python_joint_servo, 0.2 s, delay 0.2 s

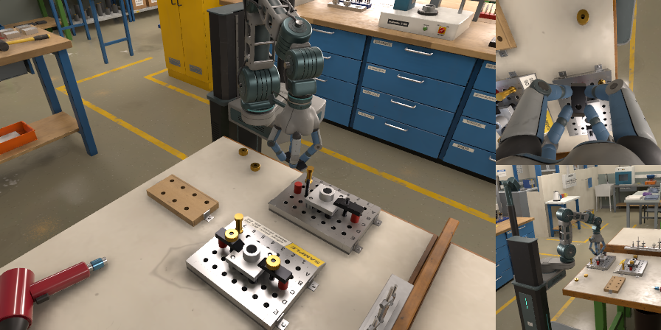R joints 73 -48 -4 122 1 64 -66, 364 -282 150, -1 0 -100, 76 65 -1, 35, tips 0 -27 156, 27 0 156, 0 27 156, -27 0 156. Torso joints 582. Base. Camera 838 -917 703, -57 56 -60, 70 72 0
arm.servo_j([1.273, -0.836, -0.078, 2.123, 0.017, 1.109, -1.156])
arm.gripper.move(0.035)
arm.move_thumb(0.000, -0.027, 0.156)
arm.move_index(0.027, 0.000, 0.156)
arm.move_middle(0.000, 0.027, 0.156)
arm.move_ring(-0.027, 0.000, 0.156)
torso.move(0.582)
base.move(0.000, 0.000, 0.000)

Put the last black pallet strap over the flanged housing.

arm.servo_j([1.220, -0.854, 0.041, 2.114, 0.011, 0.990, -1.274])
arm.gripper.move(0.020)
arm.move_thumb(0.000, -0.008, 0.147)
arm.move_index(-0.003, 0.000, 0.139)
arm.move_middle(0.000, -0.004, 0.139)
arm.move_ring(0.003, 0.000, 0.139)
